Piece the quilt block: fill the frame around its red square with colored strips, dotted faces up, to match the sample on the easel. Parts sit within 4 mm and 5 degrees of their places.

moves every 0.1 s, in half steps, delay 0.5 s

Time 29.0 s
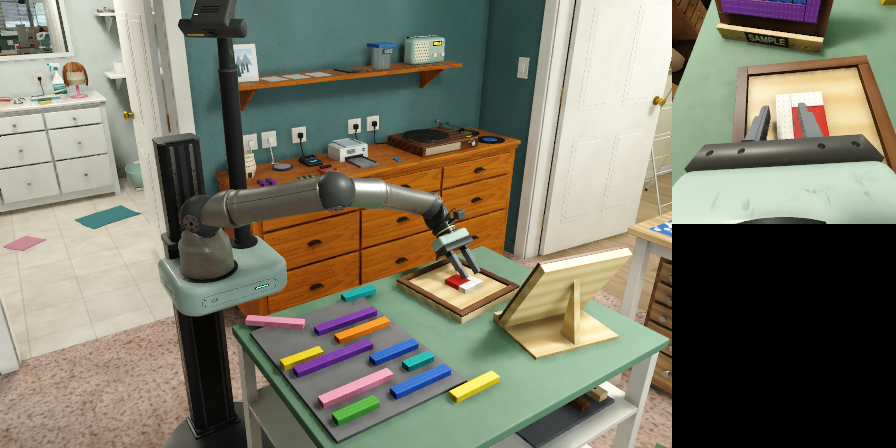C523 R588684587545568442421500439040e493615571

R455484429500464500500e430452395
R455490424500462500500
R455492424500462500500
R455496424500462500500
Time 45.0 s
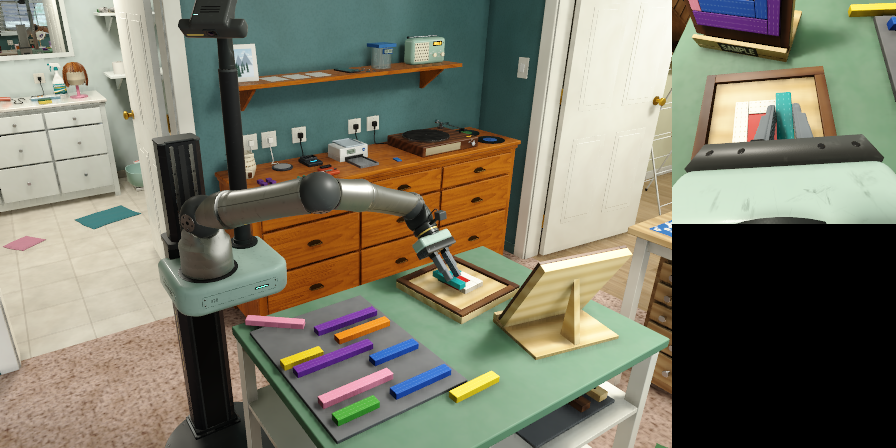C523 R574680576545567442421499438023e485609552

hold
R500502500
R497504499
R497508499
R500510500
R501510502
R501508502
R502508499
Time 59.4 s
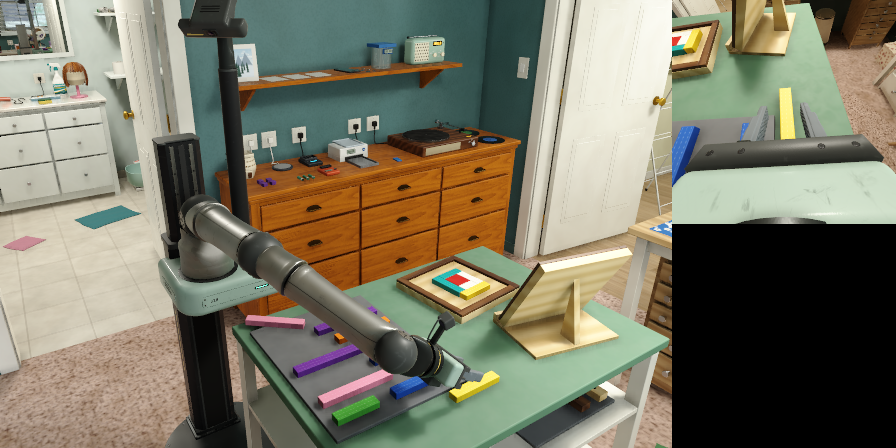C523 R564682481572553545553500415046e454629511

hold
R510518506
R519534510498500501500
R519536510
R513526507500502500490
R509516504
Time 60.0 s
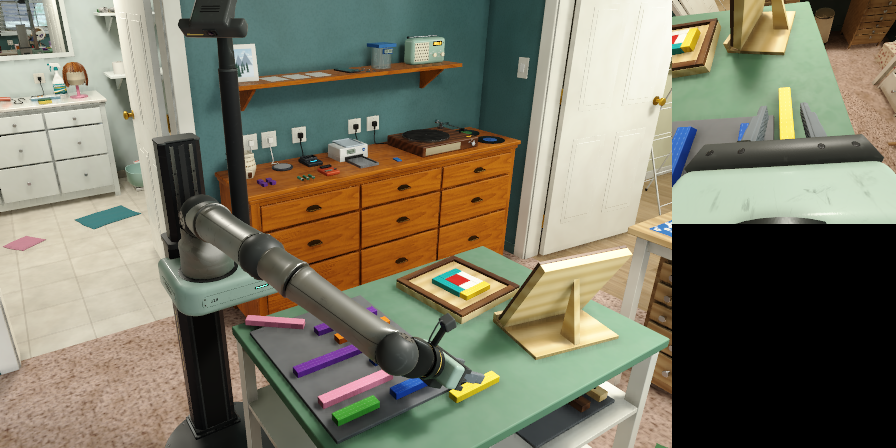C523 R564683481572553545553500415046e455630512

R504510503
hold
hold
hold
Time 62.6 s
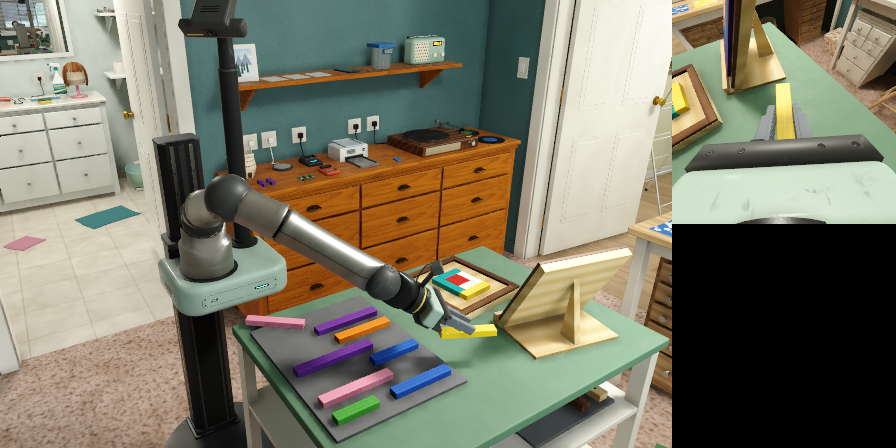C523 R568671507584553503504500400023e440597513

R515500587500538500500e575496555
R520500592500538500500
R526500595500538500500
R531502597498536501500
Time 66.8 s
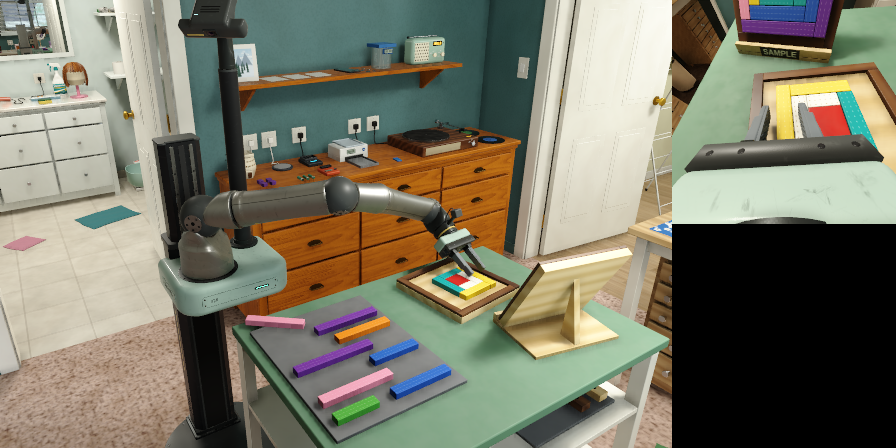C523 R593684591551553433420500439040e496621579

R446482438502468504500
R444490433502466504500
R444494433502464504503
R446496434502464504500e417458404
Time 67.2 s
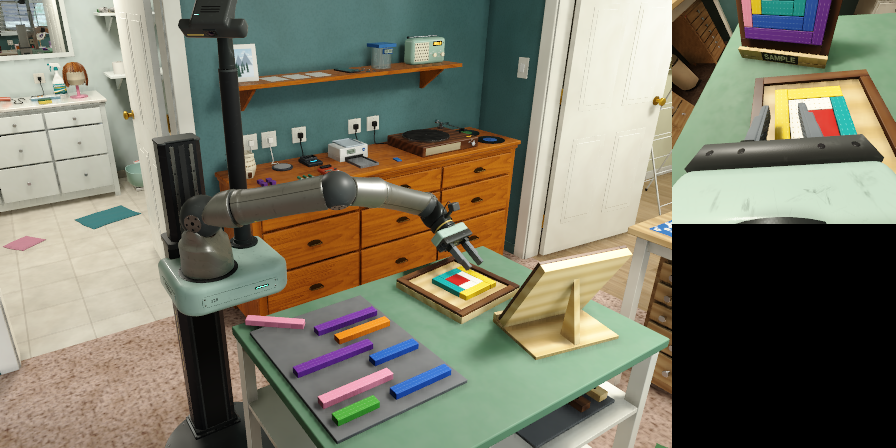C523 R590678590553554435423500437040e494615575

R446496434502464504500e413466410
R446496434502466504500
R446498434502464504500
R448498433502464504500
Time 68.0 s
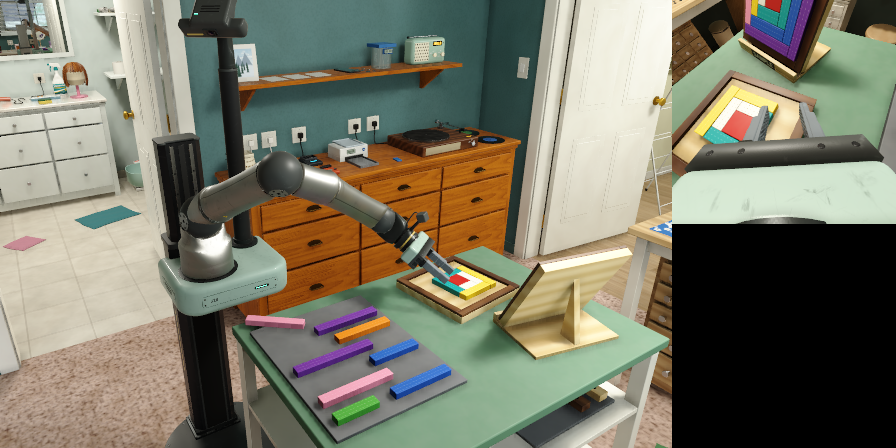C523 R566673562576557469462499407043e462591533

R445502432500466504503
R446502434499466503500
R446504434501464502500
R447504431500464504500
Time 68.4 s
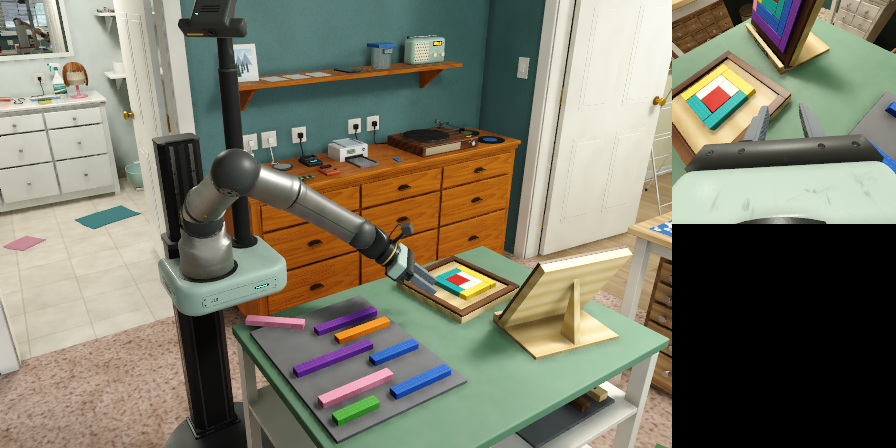C523 R554672548580560491489499401043e440586521

R445506432500464504500
R446506434499466503500
R445512432499468503500
R454518440499478503500
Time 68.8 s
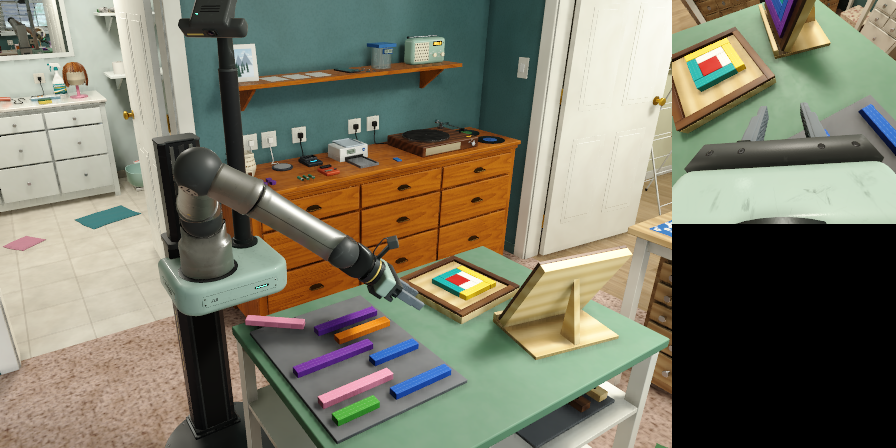C523 R542673533577562512516499401046e423584516

R468526453501490502500
R489528476500496500500
R507524496
R509516504
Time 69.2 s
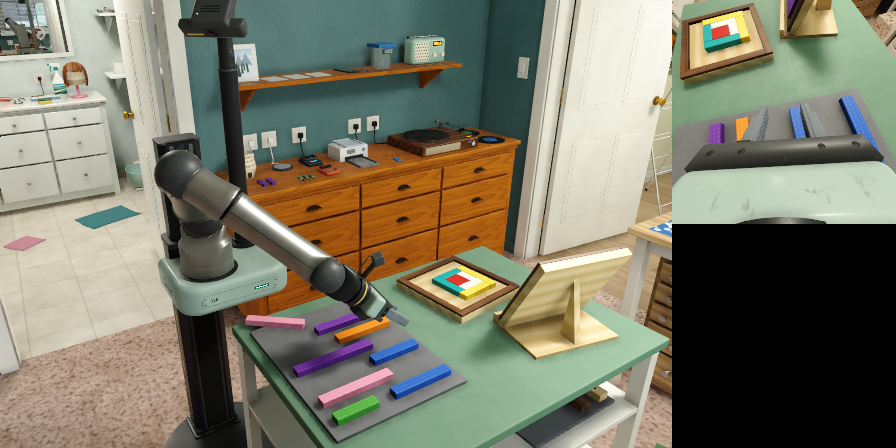C523 R528674515569564534545499411046e415586512

R505508504
hold
hold
hold
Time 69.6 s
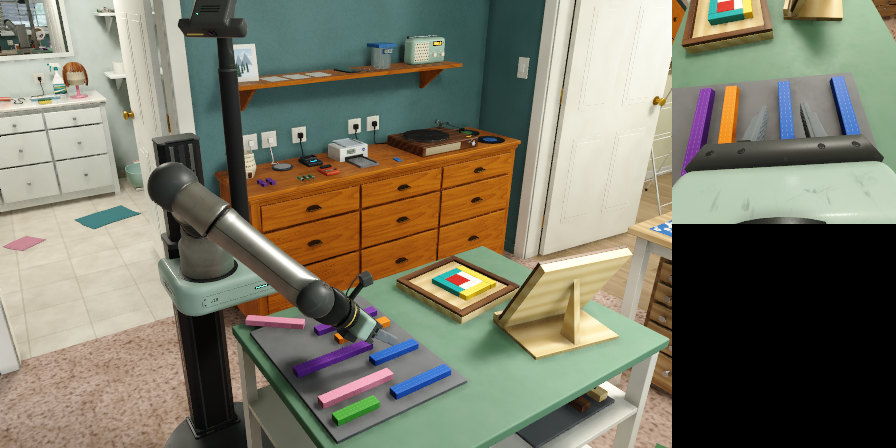C523 R523680507565565539552499414046e414591509

hold
hold
R512516505
R522532511
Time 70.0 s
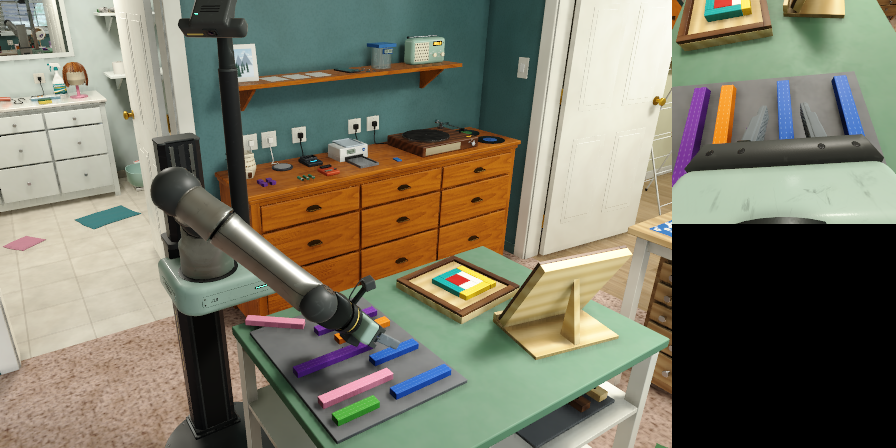C523 R524681508565565539552499414046e415592509

R522534511
R514524509502500499490
R507516505
R504508503
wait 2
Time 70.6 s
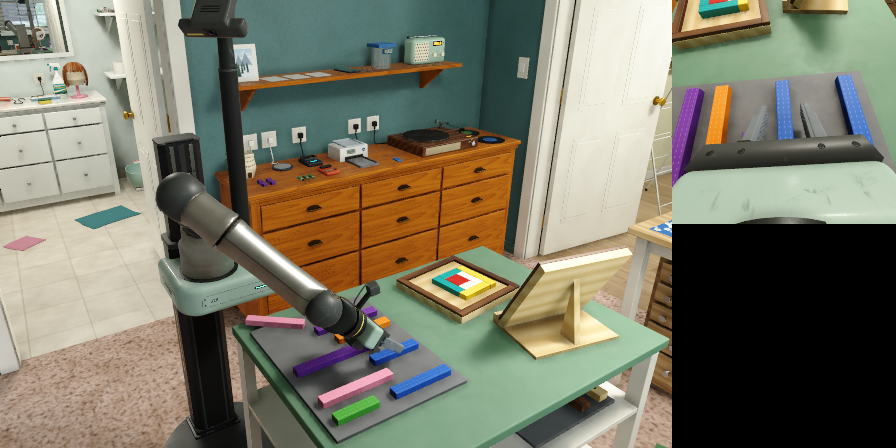C523 R527686509565565539552499414046e417594508

R500500500500500500476
hold
hold
hold
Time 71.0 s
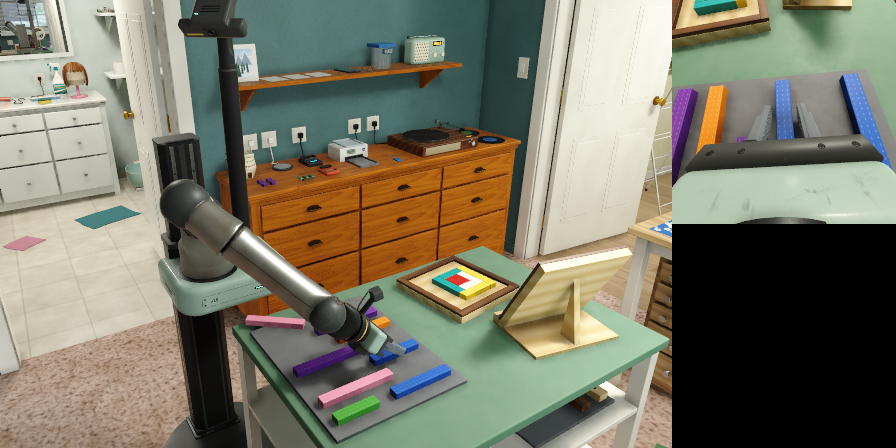C523 R528689510566564539552500414036e419598507

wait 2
R501482502e497492504
R502462504e497478511
R507444512e497462520
R513436525500498500500e503454526
R524446553e515458528
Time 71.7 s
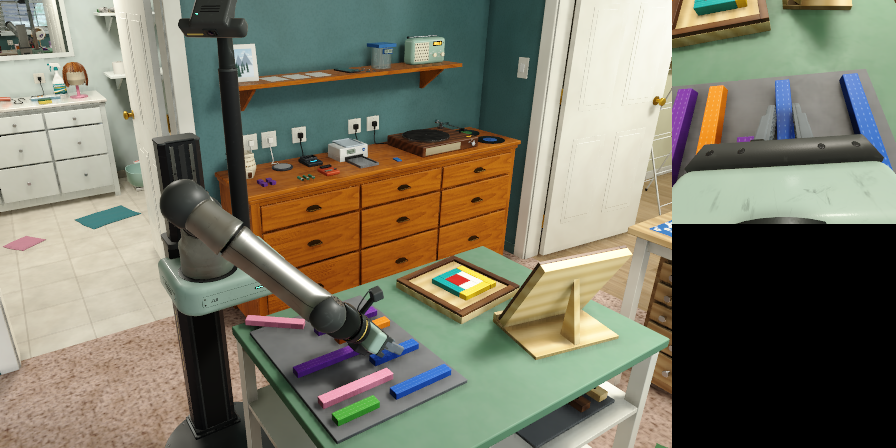C523 R528689510566564539552500414023e419598507

R537462578500496500500e526468527
R543478588500496500500e534478525
R544486590500496500500e539484522
R545490592e541488521
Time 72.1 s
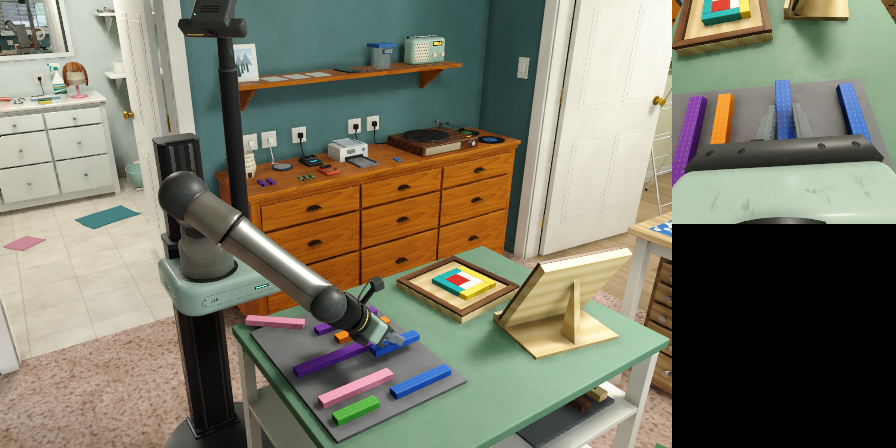C523 R529681512566564539552499414023e418593509

R545494592500498500500
R544496590500496500500
R544496590500496500500
R543498593500496500500
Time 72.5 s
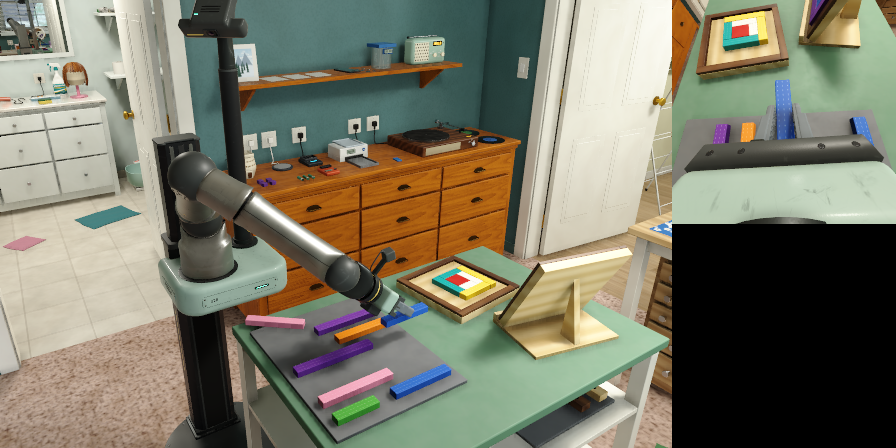C523 R536672527565565541554500416023e424585515

R543500593
R544502590500496500500
R544504590
R544504590500498500500
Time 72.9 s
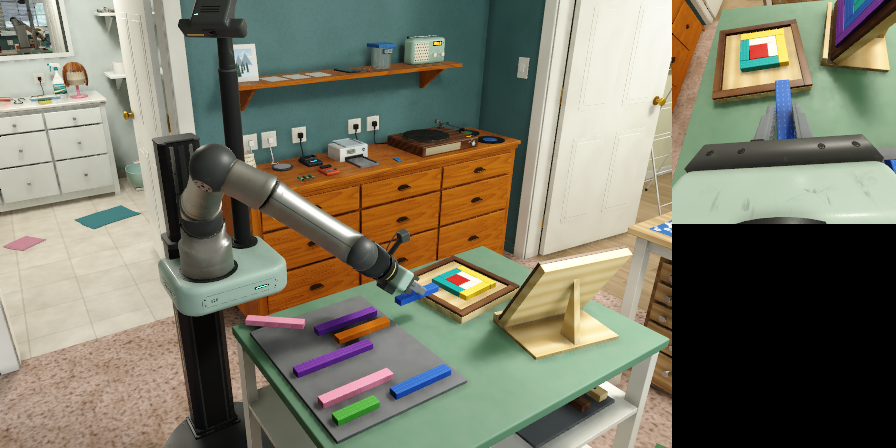C523 R546671547563565542556500417023e434583521

R544504590502496499500
R544510590
R542514587500498500500
R534520572
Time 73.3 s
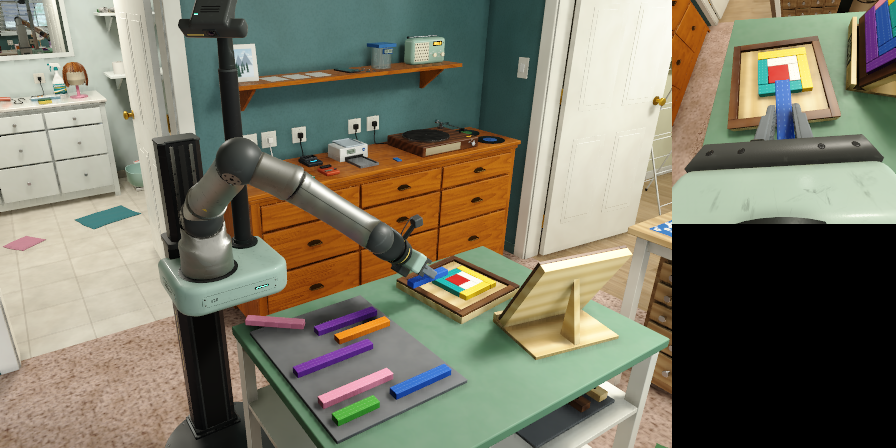C523 R556671568562565544558500419023e446582528

R526528552
R512532527
R504528512
R501518502
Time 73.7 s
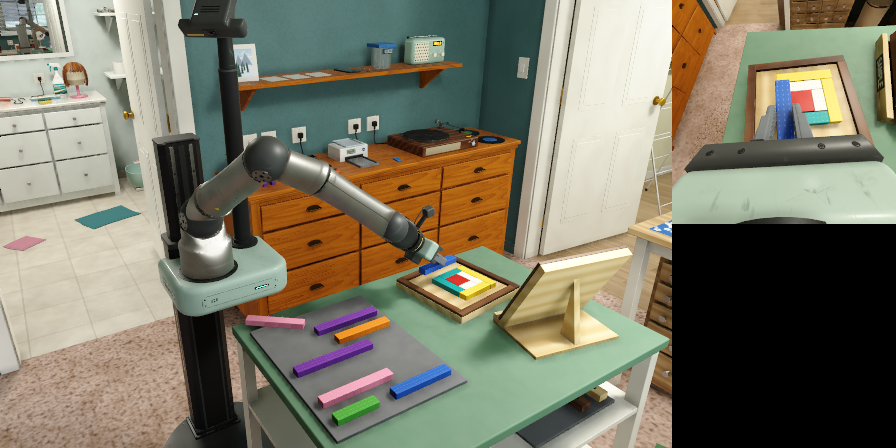C523 R566672588561564546560500420023e459584537

R500508500
hold
hold
hold
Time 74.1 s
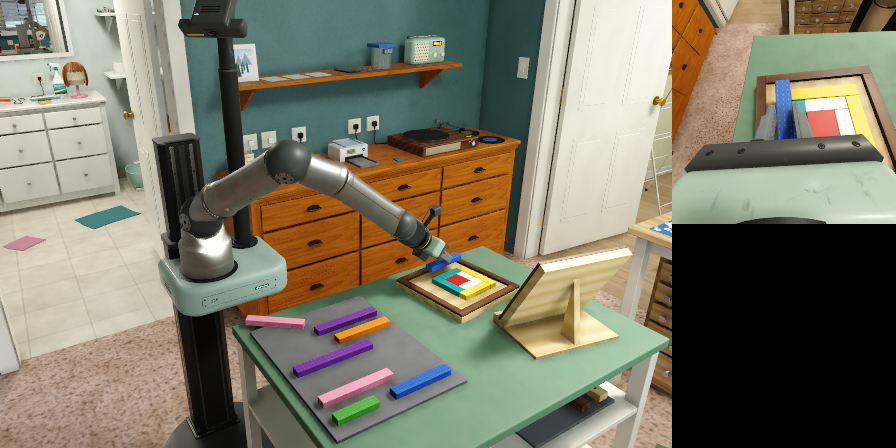C523 R572678600561565546561500421023e468588544

R500502500
hold
hold
hold
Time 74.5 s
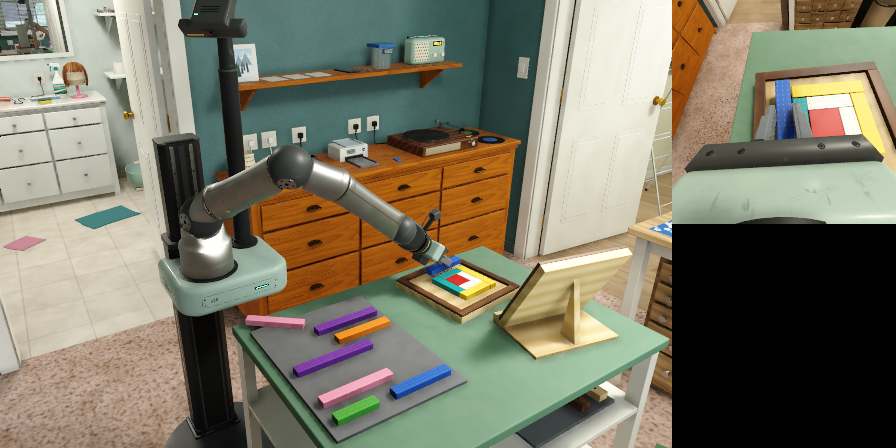C523 R572680601561564546561500421023e469590543

hold
R500502500499500498500
R500506500
R501510497
R501510497
R501510497
R501510497
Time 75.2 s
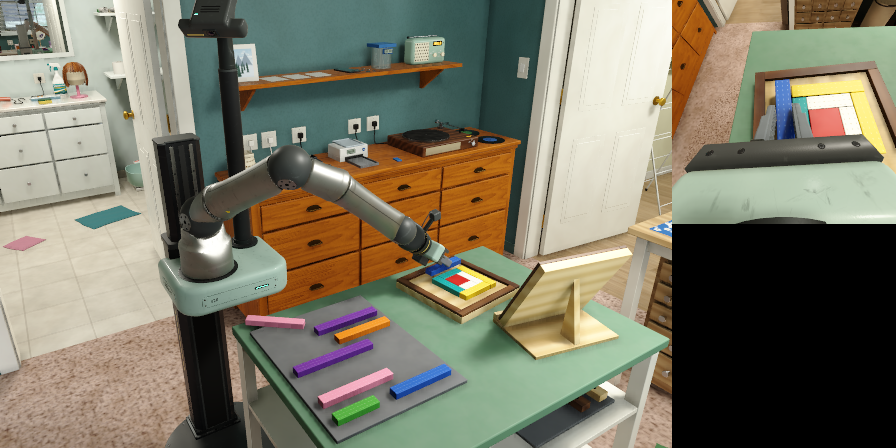C523 R572681601561564546561500421023e469590543

R502510499
R502506499
hold
R500502500500500500517
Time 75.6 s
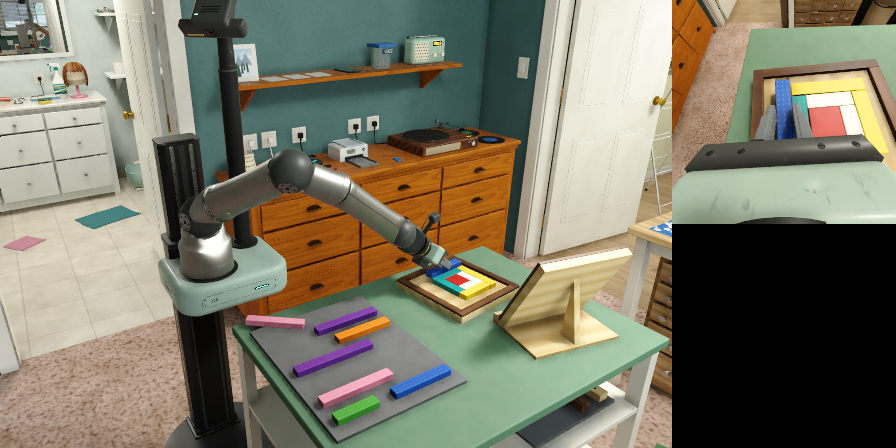C523 R572683600561564546561499421023e470592542

hold
R500500500
hold
hold
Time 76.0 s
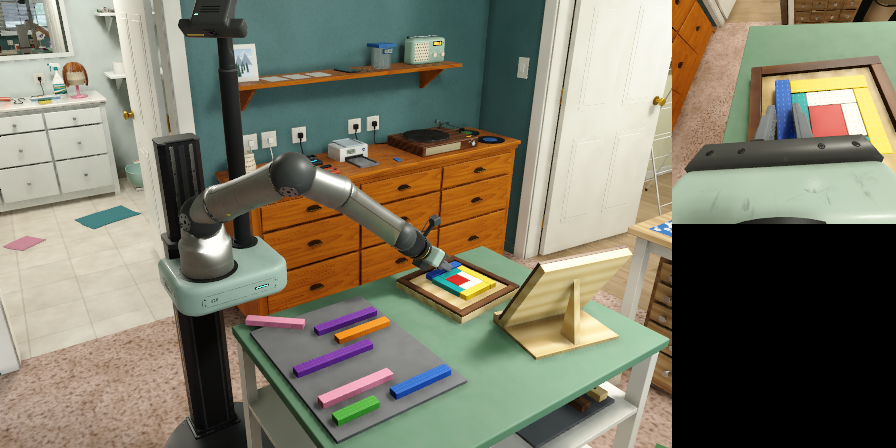C523 R572685600561564546561499421023e470594541

hold
R495482496
R488464486
R480458463
R473462442500500500503
R468470419500502500500
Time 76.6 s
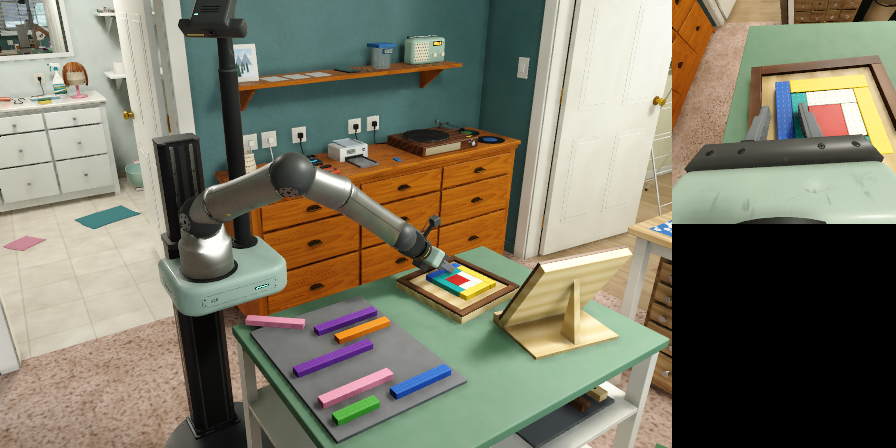C523 R572685600561564546561499421040e470594541

R466480407e442490452
R468488397500502500500
R468492397
R467494400500502500500
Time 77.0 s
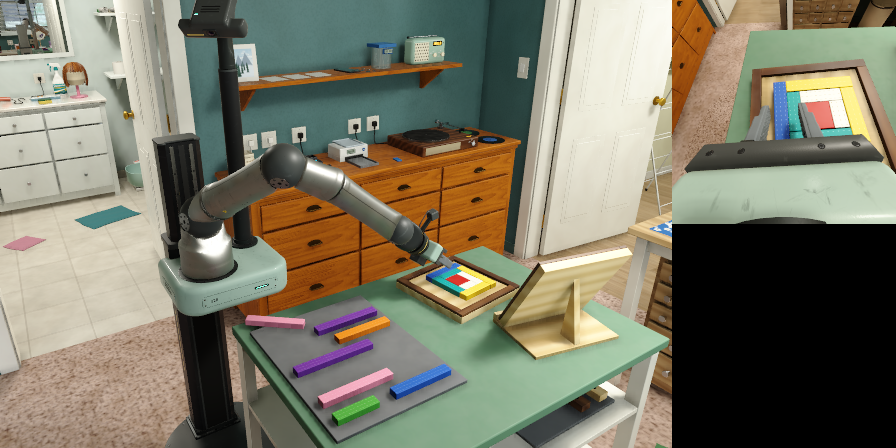C523 R569678594561564546560499420040e466589540

R468496397502504499500
R468496397
R468496397500502500500
R469498399500504500500
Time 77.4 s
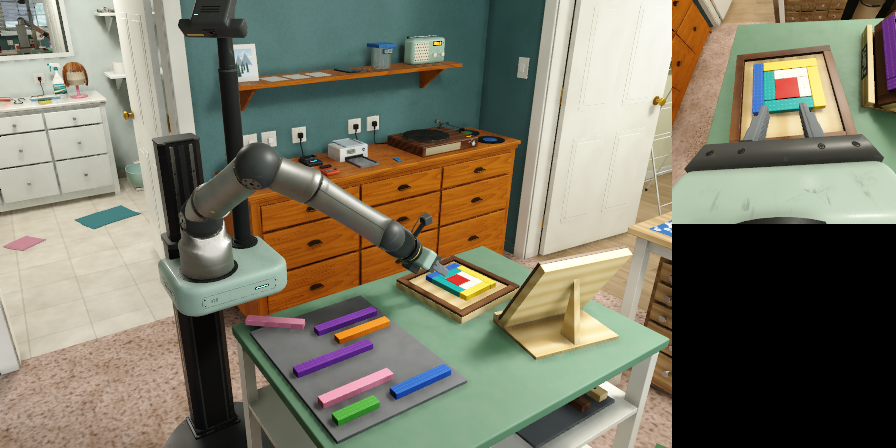C523 R561673570562564545559499419043e450585528

R467500400
R468502397500502500500
R468504397500504500503e468518474
R468504397e469520476
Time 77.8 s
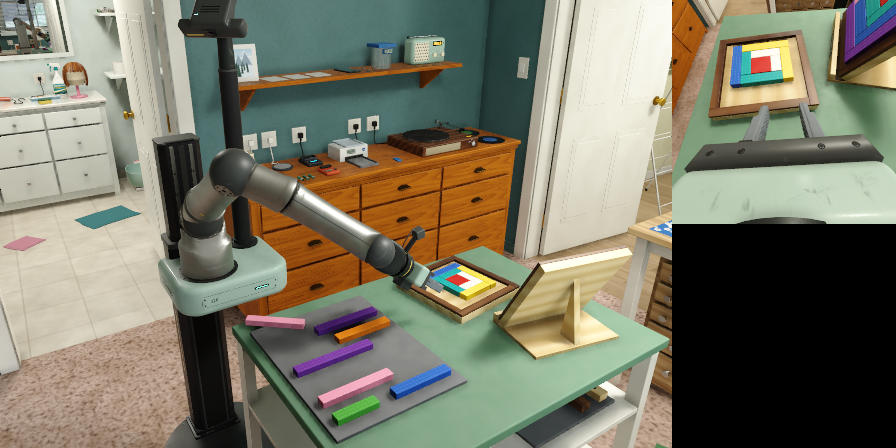C523 R554672550563564544557499418043e442586522

R468504397500502500500e474522477
R469506399500504500500e479526477
R469506399e481528478
R469508396500502500500e489534479
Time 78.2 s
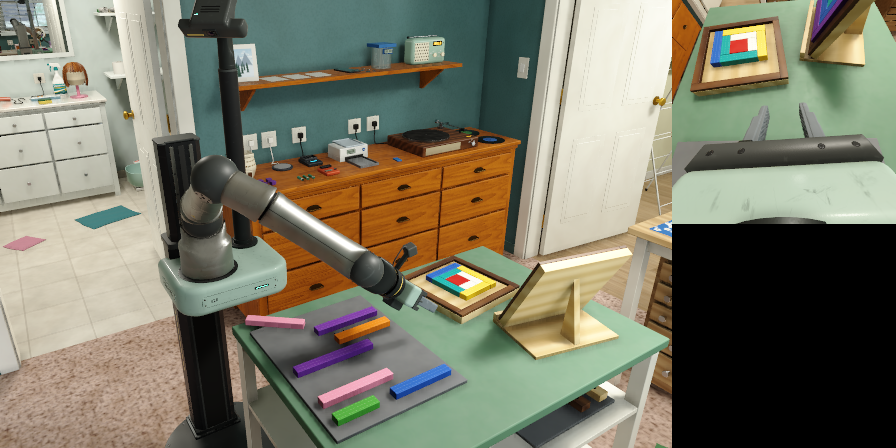C523 R546672524565564542555499417046e431589515

R473512399500502500500e496538480
R480520416e501542481
R489526438500502500500e508540485
R504526469e511530492
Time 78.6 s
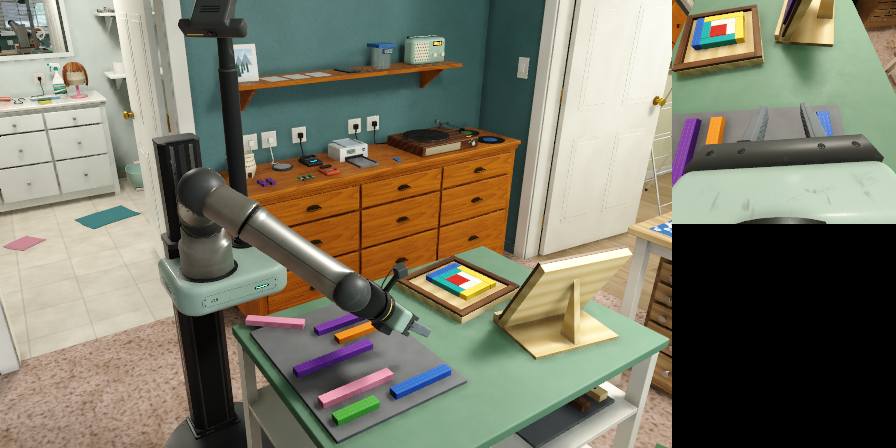C523 R540673504566563541553499415046e427593511

R511524494e512520496
R511518503e508512498
R505510502e504506498
hold
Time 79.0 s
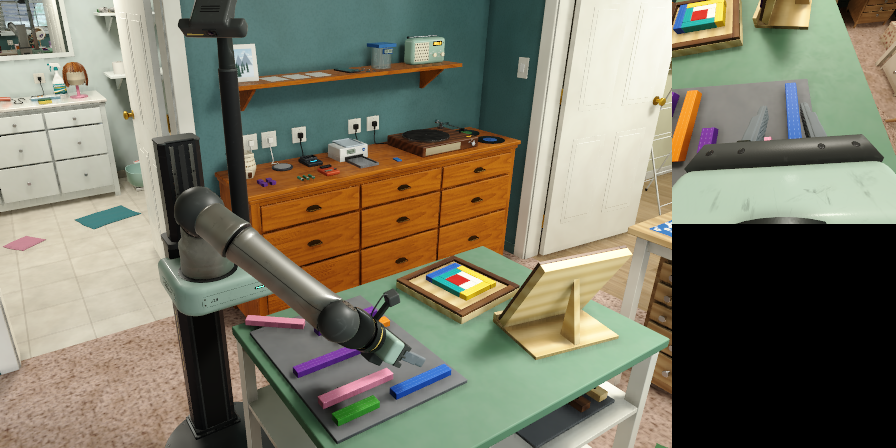C523 R534677484566563540552499415046e426602506

hold
hold
hold
hold
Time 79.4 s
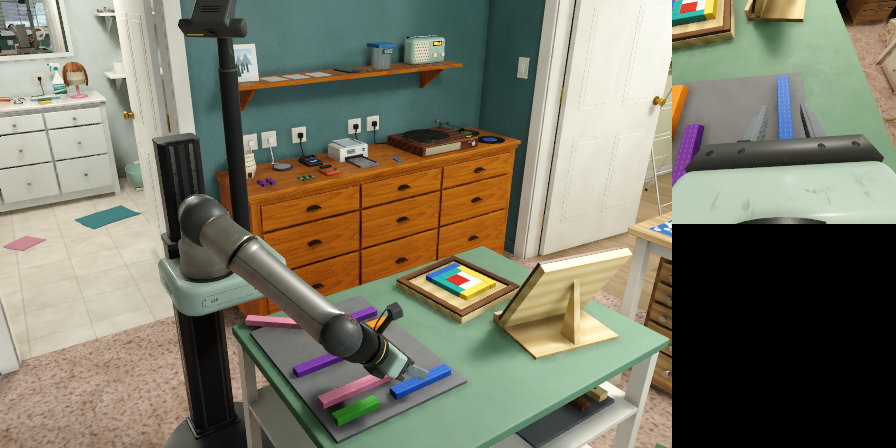C523 R536681482566563540552500415046e428607505

R511516508
R521530514498500501500
R521532514
R514524509500500500490
R509516504
R505508502
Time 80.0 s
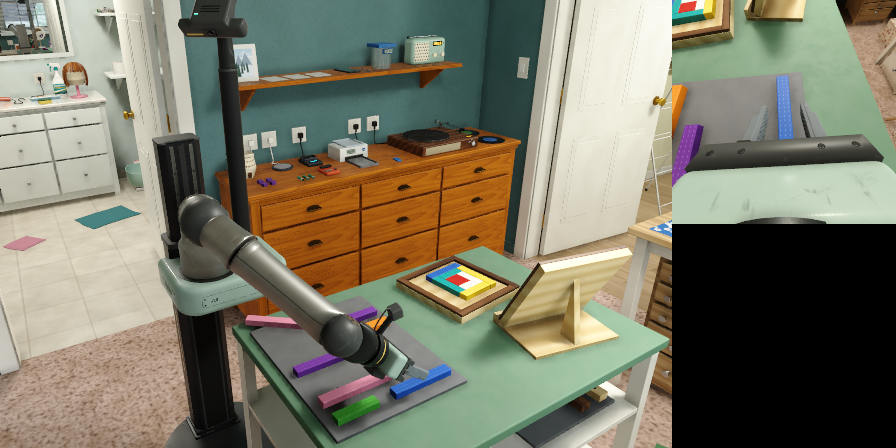C523 R536682482566563540552499415046e429607505

R501504502
hold
R500500500500500500476
hold
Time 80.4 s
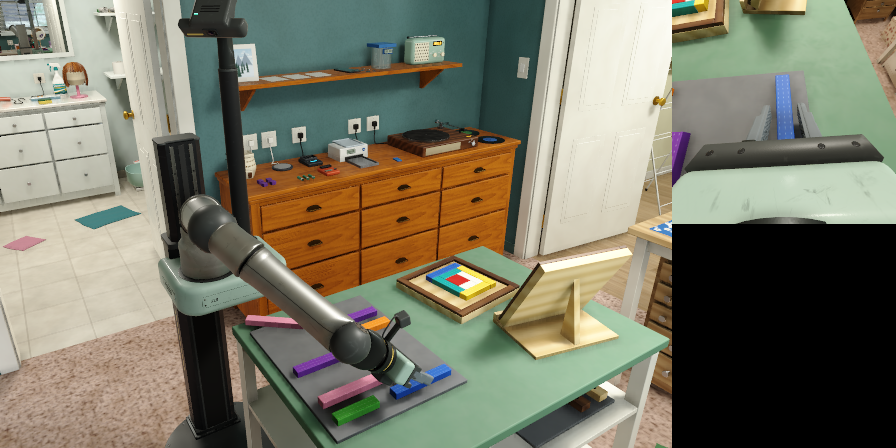C523 R540688485566564540552499415036e432611505

hold
hold
hold
hold
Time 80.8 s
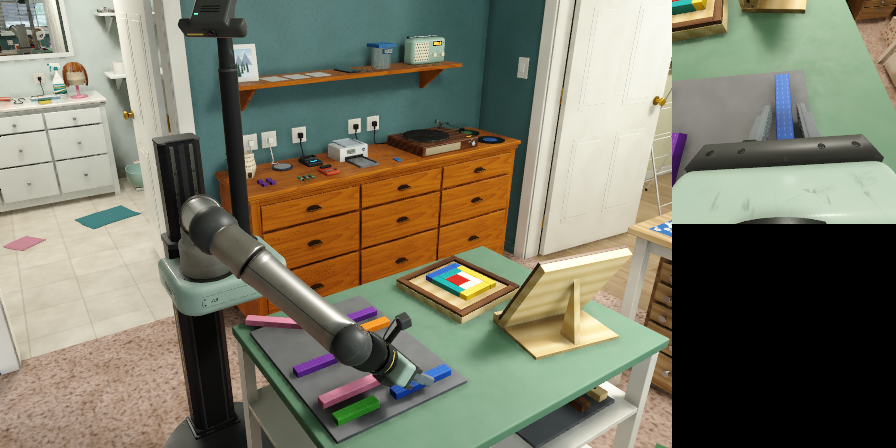C523 R540689485566564540552499415024e433612505

R501482502
R502462504500502500500
R503442514500506500500
R508434528500512500500
R516448546500522500500
R520468562500532500500
R521480568500536500500
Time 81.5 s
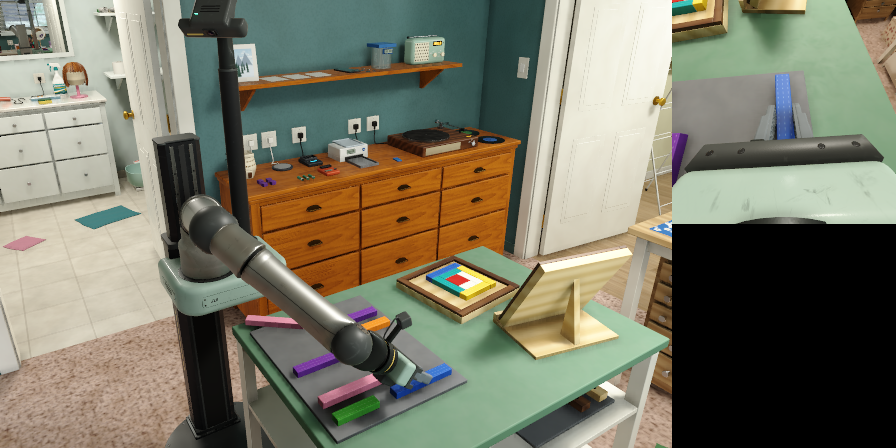C523 R540687485566564540552499415023e433611505

R520486571500536500500
R522492570500536500500
R522492570500536500500
R522494570500536500500
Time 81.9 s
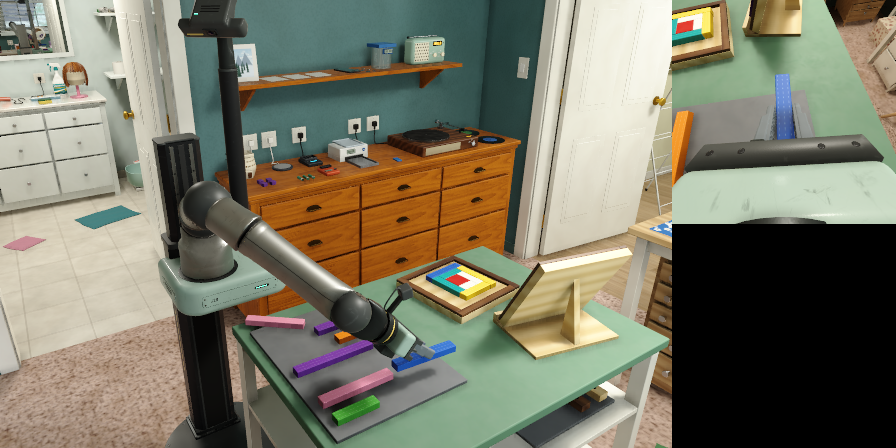C523 R542675491570564533543499410023e430597509

R521496568500536500500
R521498568500534500500e542470545
R522498570500536500500e553472553
R522498570500536500500
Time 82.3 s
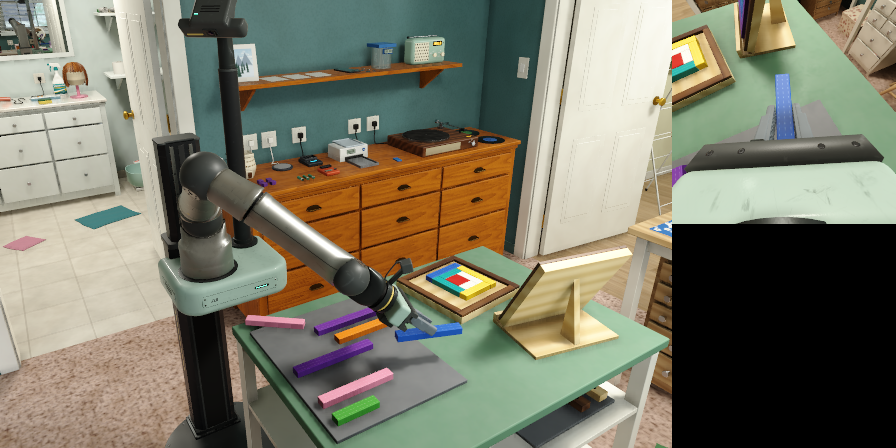C523 R548671509577564509513499401023e429583518

R519500569500536500500
R519500569498536501500
R520502571498536501500
R522502570500536500500
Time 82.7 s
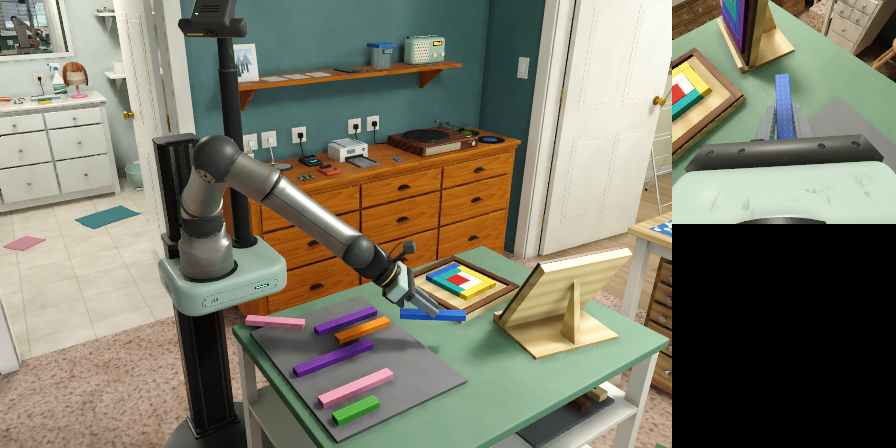C523 R552671522577563491489500401023e435578525

R522504570500536500500
R520504571500536500500
R520506571500536500500
R520508575500536500500
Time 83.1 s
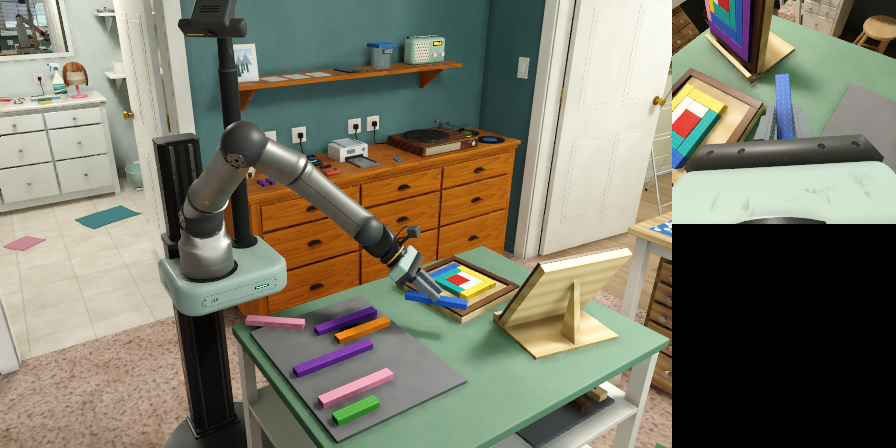C523 R556670538572563470462500408023e448575537

R521512577500532500500
R519520569498520501500
R517530552500508500500
R510532531500502500500
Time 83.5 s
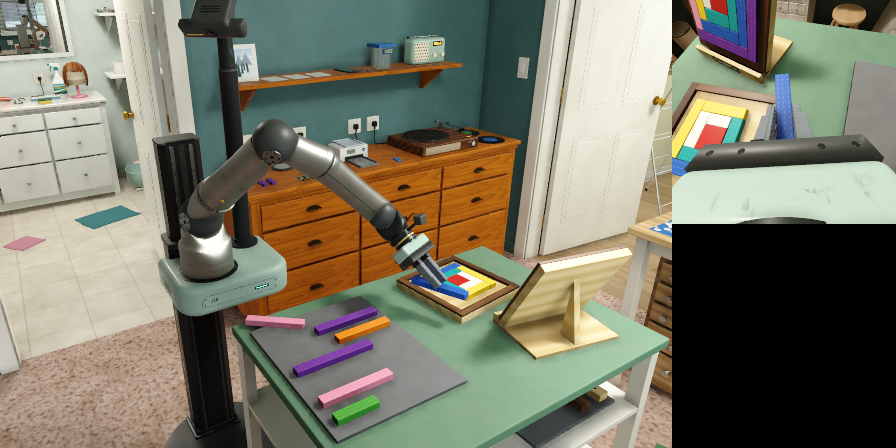C523 R561671554561563452438500422023e463577549

R504528512
R501518502
R500510500
hold
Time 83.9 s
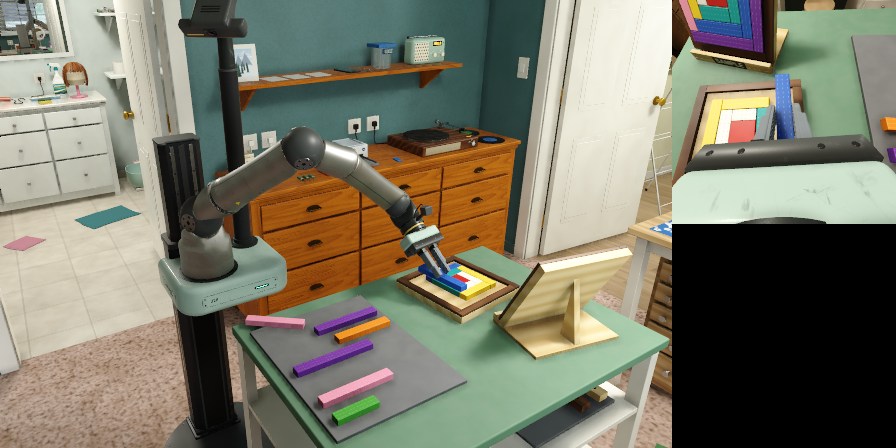C523 R565674570548563439422500438023e477586562

hold
hold
hold
hold
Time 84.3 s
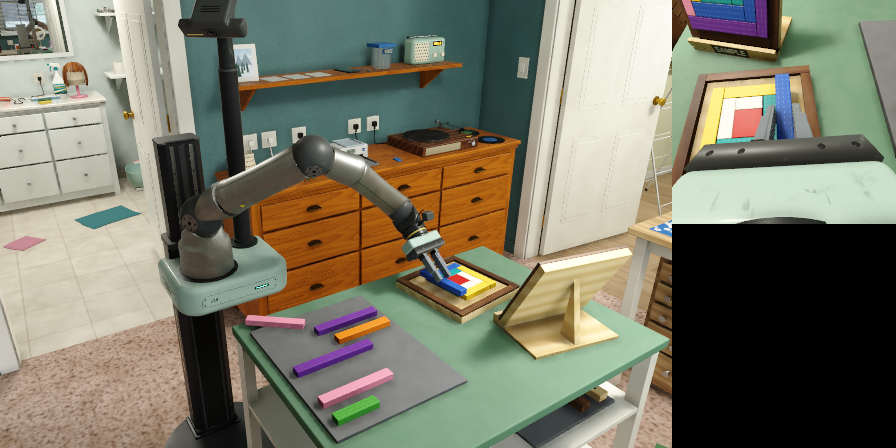C523 R567680574547563439421499439023e481590565

R500502500
R499504498500502500500
R501506497
R502508499
R501510502
R501510502
R501508502
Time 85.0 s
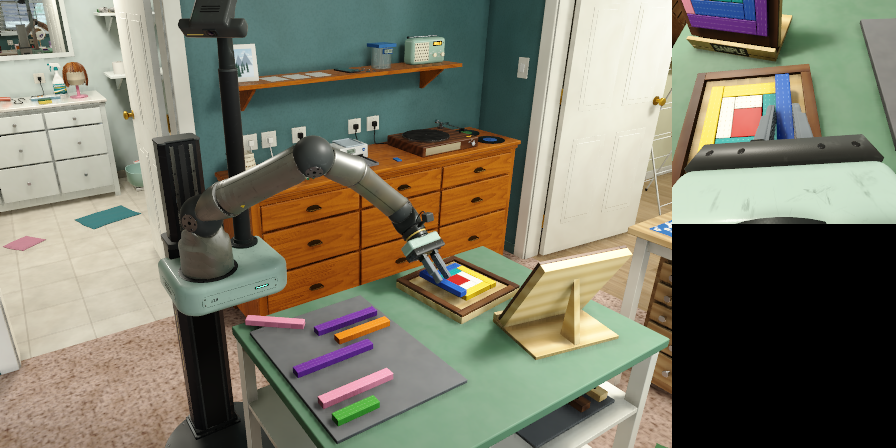C523 R566681574547563439421500439023e481591564

R501508502
R501508502
hold
R500502500500500500517
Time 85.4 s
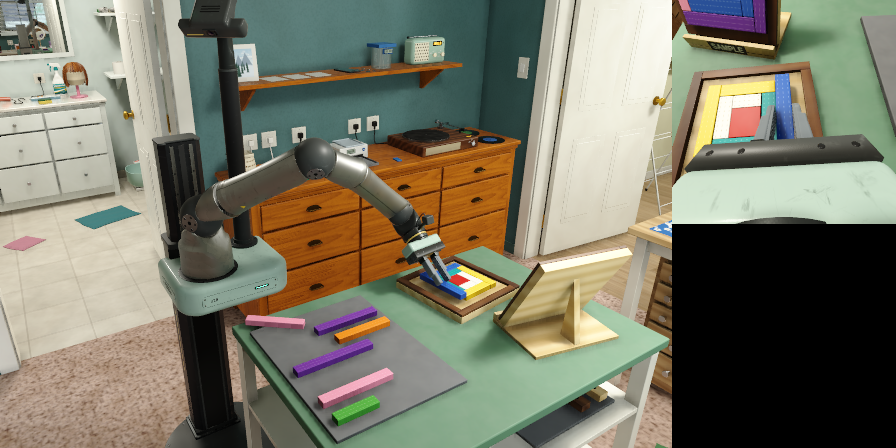C523 R567683574547563438421500439023e482592565

hold
hold
hold
hold
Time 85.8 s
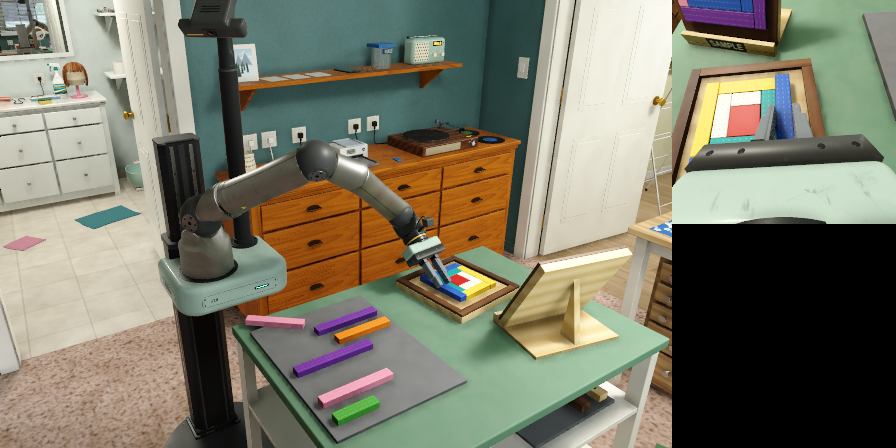C523 R567684574547563438421500439023e483593565

hold
R500482500500500500506
R500464500
R500444500
R500432500
R500436500
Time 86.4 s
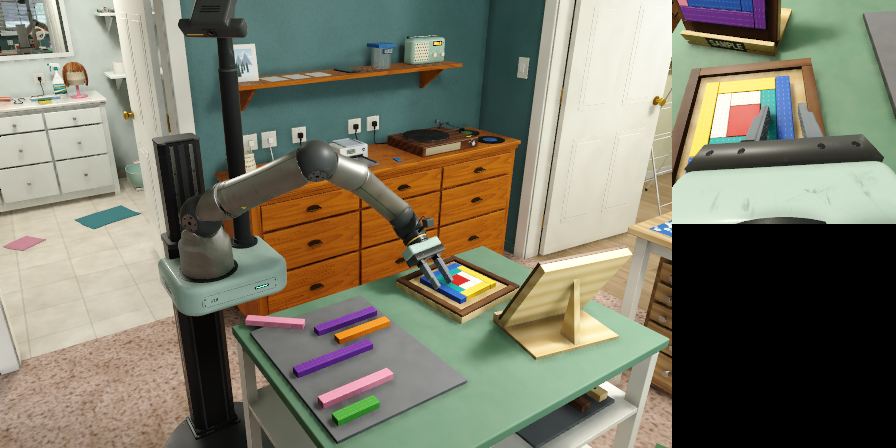C523 R567685574547563438421500439040e483593565

R500452500
R500474500
hold
hold
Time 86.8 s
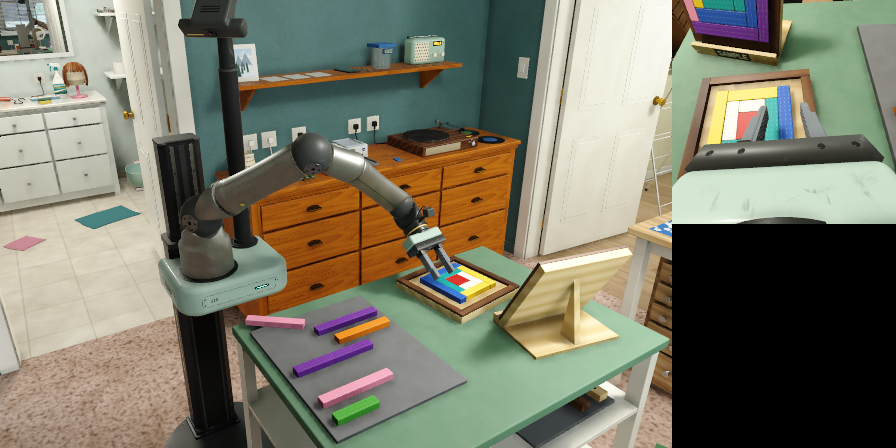C523 R567675574547563439421500439046e480589565

R500500500
B500501500
B500508500
B500520500
